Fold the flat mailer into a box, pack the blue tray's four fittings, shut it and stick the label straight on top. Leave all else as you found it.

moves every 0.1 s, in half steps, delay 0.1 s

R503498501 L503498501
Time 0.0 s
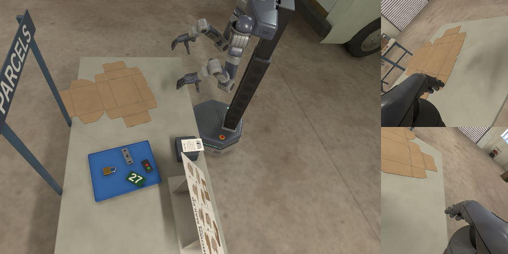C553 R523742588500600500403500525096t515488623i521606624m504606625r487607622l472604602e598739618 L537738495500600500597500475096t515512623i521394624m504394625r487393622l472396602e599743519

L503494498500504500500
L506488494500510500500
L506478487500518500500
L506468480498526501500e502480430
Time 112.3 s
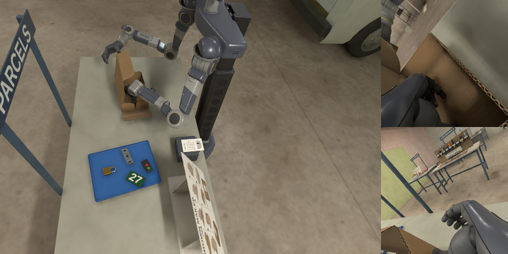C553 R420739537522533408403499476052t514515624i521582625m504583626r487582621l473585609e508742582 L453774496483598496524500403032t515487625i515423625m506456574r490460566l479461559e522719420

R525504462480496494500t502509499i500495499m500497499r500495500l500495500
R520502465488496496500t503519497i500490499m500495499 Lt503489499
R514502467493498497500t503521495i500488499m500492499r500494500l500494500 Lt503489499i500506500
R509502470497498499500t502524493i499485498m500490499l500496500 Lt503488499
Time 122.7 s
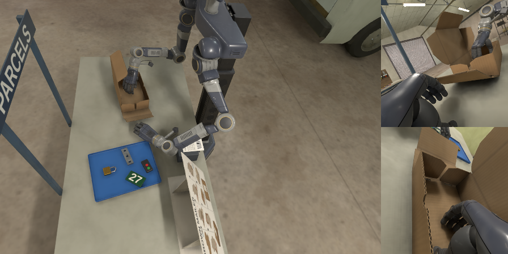C553 R452774516500600500476500403043t515518624i521576625m504577625r487577622l473579609e518744579 L478769434466579550574556462048t515484624i521421625m504421625r488421622l472419609e577710415

R502516503500500500500t500498500 L487478532
L482466545
L481462548e505484492
L480460546498500501500e501482487
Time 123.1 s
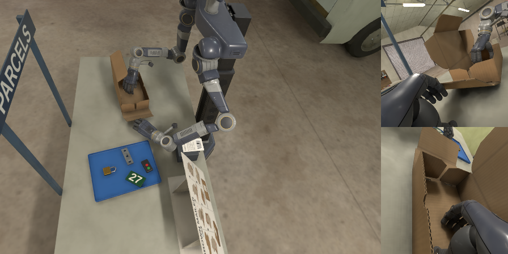C553 R452774516500600500476500403044t515518624i521577625m504577625r487577622l473579609e518744579 L476765440466579550574556462048t515484624i521421625m504421625r488421622l472419609e578709415

Rt500498501i500502501 L480456546498504504500e496484486
L481458544495510508500
Rm501501501 L481468534492516510500i501500501
L482478528490520511500
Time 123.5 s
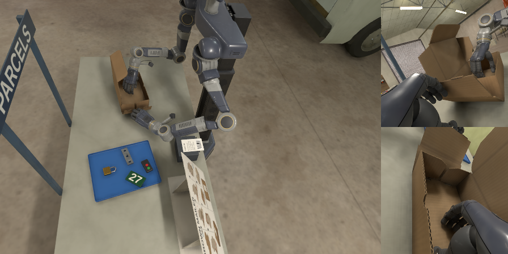C553 R452774516500600500476500403044t515518624i521576625m504577625r487577622l473579609e518744579 L472756449465579550571557459048t515484624i521422625m504421625r488421622l472419609e577705412

L484480527492520513500
R502516503 L484482527493520512500
Rm499500500 L484484530492520513500
L482488531492518513500e466502488
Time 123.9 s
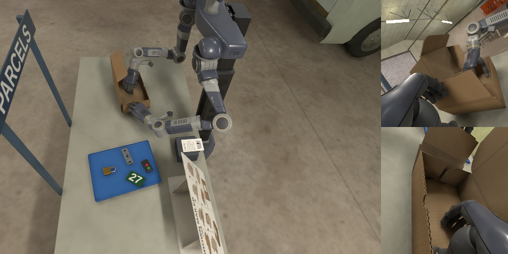C553 R451774516500600500476500403044t515518625i521576626m505577625r487577622l473579609e518744579 L468752455466579550559560445048t515485624i521422626m504421625r488421622l472419609e571706410

L480488532492518513500
Rm500499500 L480490532492520513500i500499499
L481494534493518512500
Rt499498500i500503500 L482498535492518510500
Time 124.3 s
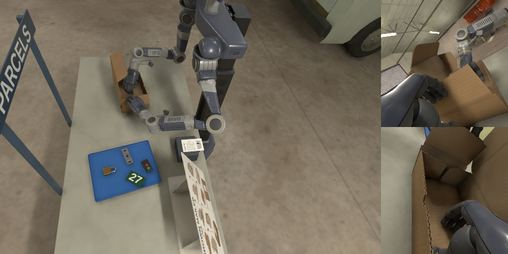C553 R452774516500600500476500403044t515517625i521576626m504577625r487577622l473579609e518744579 L464749461465579550544561434048t515485624i521423626m504422625r488421622l472419609e564706407

L480498535490518511500e457502492
L477502539490518514500e452504496
L473512546489520517500e446512502
L474520545489518517500e452520507
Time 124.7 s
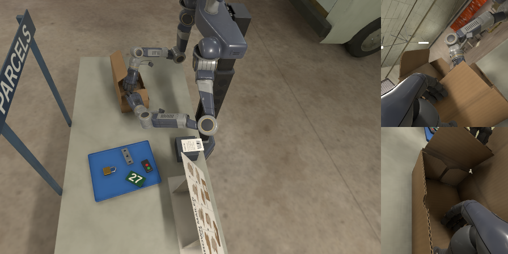C553 R452774516500600500476500403044t515517624i521576625m504576625r487577622l473579609e518744579 L460749468465579550529560425048t515485624i521422625m504422625r488421622l472419609e554707406

L480526535493510514500e473524513
L489532526487500513500i500498501e493516512
L500538526478494510500i499497501e503500501
Ri501504501 L504532524474492507500e501486490
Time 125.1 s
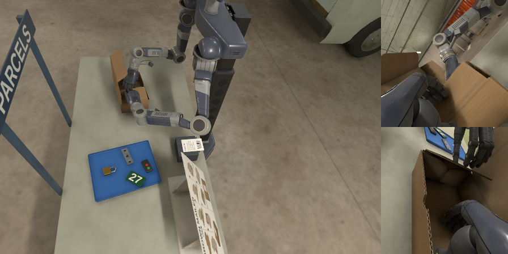C553 R451774516500600500476500403044t515517624i521576625m504576625r487577622l473579609e518744579 L455755476461579547516556419048t515485624i521422625m504422625r488421622l472419609e548711408

L501520516476492506500
L497512507477492505500
L496510505479494504500i501501500
L496516505475492502500t500495500i501500500m500505500r500505500l500505500
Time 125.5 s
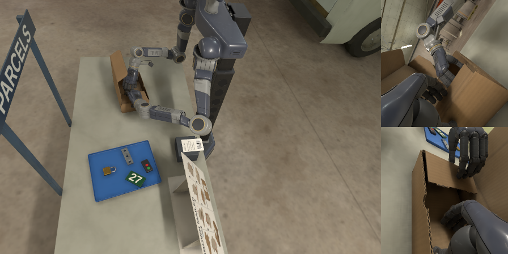C553 R451774516500600500476500403044t515517624i521576625m504576625r487577622l473579609e518744579 L455760478454584530518541411049t515485624i520419626m504422625r488421622l472419609e547708406

L493524504467488500500
Ri500504500 L495530508467486500500m500505500r500505500l500505500e360356472
L498530511471486500500t500501500r500505500l500505500e308320510
Re504500499 L495528503475486497500t501493499i500504499r500502500l500502500e301336565
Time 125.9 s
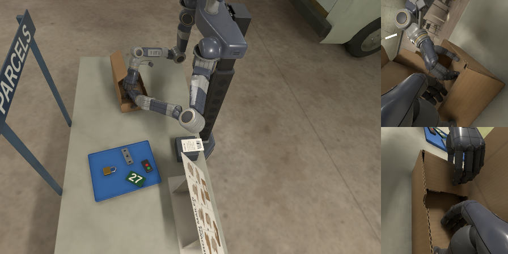C553 R451774516500600500476500403044t515517624i521576625m504576625r487577622l473579609e518744579 L455765479452587507525522406045t515482624i521419626m504426625r488426622l472424609e529688400

Rm500501500 L489526498475486497500e349394584
L491524494478488495500m500502499e414454563
Rt498497501 L498518494485492495500t500493499i500503500m500504499l500501500e463490531
Rm500500501 L501510494493496497500t500493499i500504500m500505499r500501500e488498510
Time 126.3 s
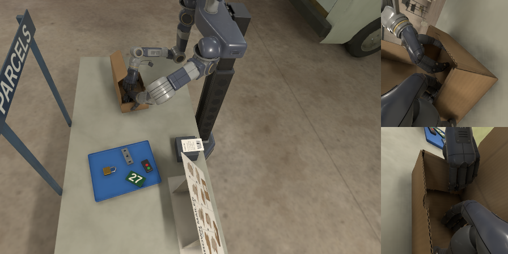C553 R451774516500600500476500403044t516518624i521577625m504577625r487577622l473579609e518744579 L453770478454588487534504406040t515479624i521422625m504426625r488428622l472426609e498664413

L502506496496498498500t500494499i500505500l500502500e497500502
L501504497496498498500t500493499i500505500m500505499r500502500e500504500
Rt498497500i500501501 L501504497t500493499i500506500m500506499r500503500l500502500
L501502497497498499500t501492499l500502500
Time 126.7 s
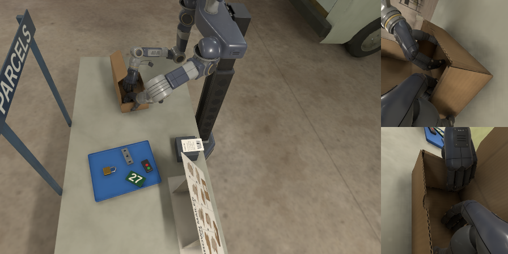C553 R451774516500600500476500403045t515518625i521578625m504576625r487577622l473579609e518744579 L454772476457588482536499407031t515473623i521426625m504430625r488429622l472427609e497664414

L501502497497498499500t501491498i500505499m500506499r500503500l500503500e493496507
Ri499500500m500501500 L501502497496498498500t501491498i500506499m500507499r500503500l500503500e498498501
Rt497497500 L502504496496498498500t501490498i499507499
Ri499499500 Lt501489498m500508498l500502500
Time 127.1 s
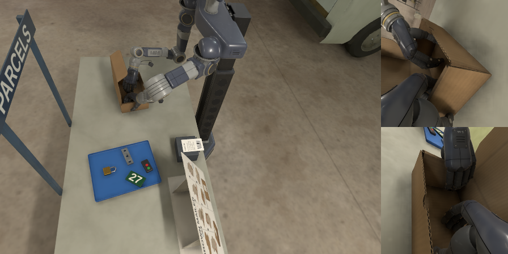C553 R451774516500600499476499403045t515517625i521578626m504576626r487577622l473579609e518744579 L454772476457588480537497407025t515470623i521429625m504432625r488433622l472430609e496664415

L503504493503500501500t502488497i500508499m501509498r500501500
Ri500498500 L503504493507502503500t502486496i500509498m501510497r500502500l501502500
Rt498497500 L503502493509506503500t502485496i500510498
Ri500497500m500501500 L503502493511506502500t502485495i500511497m500512496r500504499l500502500
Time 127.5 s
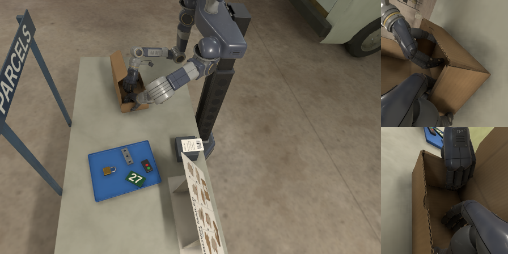C553 R452774516500600499476499403045t515517624i521578626m504576625r487577622l473579609e518744579 L454772475456588482537499407023t515468623i521429625m504432625r488434622l472432609e499666412

Rt498497500 L504502495512506504500t502484495i500512497r500505498l500501500
L503502493509506503500i500513497
Lt502483494i499514497m501513496l500501500
Ri500497499 L502500496501500502500t503482494m501514496
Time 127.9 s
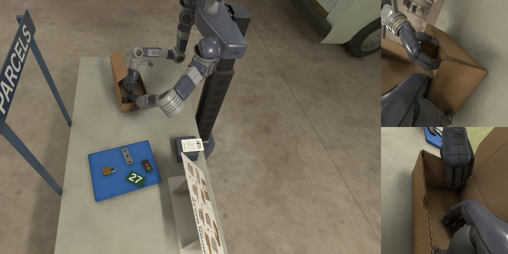C553 R452774516500600499476499403045t515517624i521578626m504577625r487577622l473579609e518744579 L454772475453588491532507406020t515466623i521430625m504433625r487435622l472434609e511674404

Lt502482493i499513496m501513495l500502500
L501500502t503481493i500512496m500513495r500504499l500502500
Rt500501500m500499500 Lt503480492i500512496m500513495l500502500
Rt500506500i500498500m500498500
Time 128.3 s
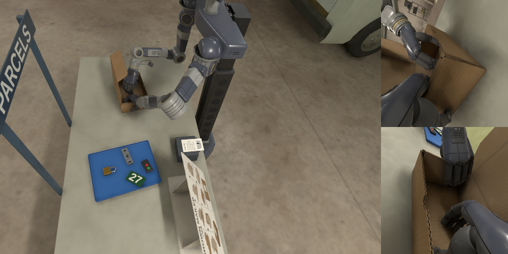C553 R452774516500600500476500403045t515517624i521575625m504577625r487577622l473579609e518744579 L455772474453588491532508406011t515463622i521436624m504437625r487437621l472436609e512675404

Rt501511499i500496500m500497500 Lt503479491i499510497r501503499l500502500
Rt501512499 Lt503478491i499508498m501510496r500502500l500502500
Rt501510499 Lt503477490i499508498m501510496l500502500
Rt500506499i500497500 L500500507494498509500t503480492i500507498r500501500l500502500
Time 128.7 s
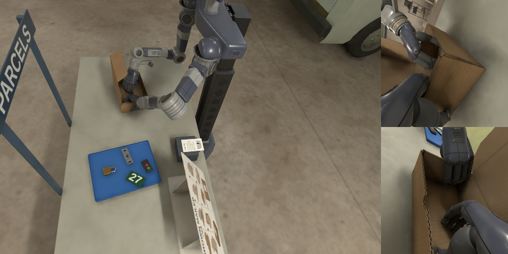C553 R452774516500600500476500403041t515519624i521576625m504575625r487577622l473579609e518744579 L455772474453588491532508406004t515460622i520441623m504441624r488440620l472438609e513675404

Rt500502500i500498500m500501500 L500502507487496520500t503483493i500505498m500509496r500502500
Rt500499500i500499500 L501504509481496526500t502485494
L501506509481496529500t502486495i500503499m500508496e478528517
Rt500497500 L500512507483494525500t501487495i500502500m501507497e495548510
